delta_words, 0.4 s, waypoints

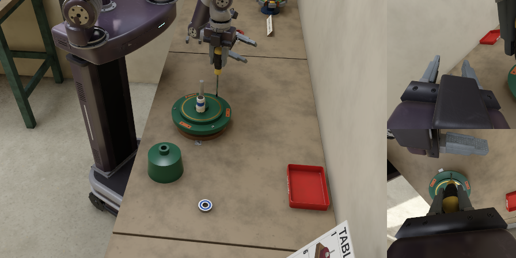R 79 726 1143, -1 100 -1, 93 0 -37, 30. L 186 730 1207, 78 7 -63, -52 64 -57, 56. Base. Camera 944, -1 67 74, 100 1 0

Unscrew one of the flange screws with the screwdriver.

R down 2 ccw 12 close 10 L right 0 B500500500
